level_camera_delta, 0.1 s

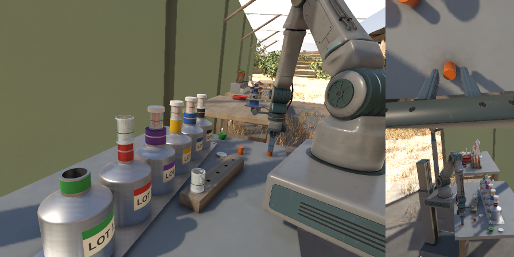R 355 299 833, 0 100 0, 35 0 94, 37. Base. Camera 338, 2 27 96, 100 -6 0

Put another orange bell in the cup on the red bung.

R499500500500500500481
